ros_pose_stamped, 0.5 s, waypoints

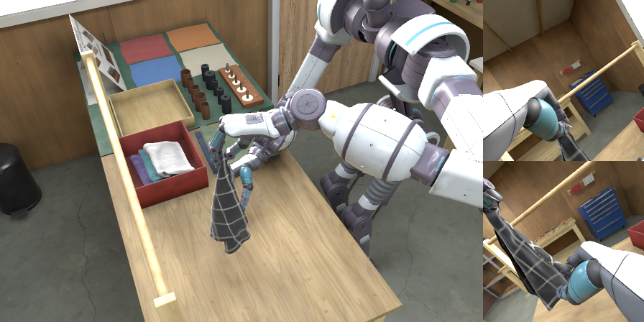R 642 237 239, 28 87 -40, 95 -31 0, 7, tips 21 44 154, 30 74 154, 6 69 155. L 679 256 477, 50 -12 -86, -84 19 -51, 0, tips 18 -48 154, 26 -64 155, 5 -60 154. Base. Camera 868 1005 1221, -22 -67 -71, -94 35 -4
right_pose: {position: {x: 0.6425, y: 0.2372, z: 0.2390}, orientation: {x: -0.676, y: -0.494, z: -0.442, w: 0.321}}
right_gripper: {position: 0.0072}
right_thumb: {thumb_x: 0.0211, thumb_y: 0.0441, thumb_z: 0.1535}
right_index: {index_x: 0.0298, index_y: 0.0744, index_z: 0.1545}
right_middle: {middle_x: 0.0060, middle_y: 0.0691, middle_z: 0.1550}
left_pose: {position: {x: 0.6791, y: 0.2556, z: 0.4767}, orientation: {x: -0.602, y: 0.752, z: -0.211, w: 0.165}}
left_gripper: {position: 0.0000}
left_thumb: {thumb_x: 0.0183, thumb_y: -0.0476, thumb_z: 0.1535}
left_index: {index_x: 0.0258, index_y: -0.0636, index_z: 0.1549}
left_middle: {middle_x: 0.0049, middle_y: -0.0600, middle_z: 0.1543}
base: {forward: 0.0000, left: 0.0000, turn_left: 0.000}

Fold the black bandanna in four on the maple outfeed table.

right_gripper: {position: 0.0000}
right_thumb: {thumb_x: 0.0214, thumb_y: 0.0522, thumb_z: 0.1534}
right_index: {index_x: 0.0298, index_y: 0.0649, index_z: 0.1547}
right_middle: {middle_x: 0.0060, middle_y: 0.0608, middle_z: 0.1540}
left_pose: {position: {x: 0.6791, y: 0.2556, z: 0.4767}, orientation: {x: -0.603, y: 0.752, z: -0.210, w: 0.165}}
left_thumb: {thumb_x: 0.0239, thumb_y: -0.0759, thumb_z: 0.1424}
left_index: {index_x: 0.0289, index_y: -0.0432, index_z: 0.1464}
left_middle: {middle_x: 0.0064, middle_y: -0.0520, middle_z: 0.1499}
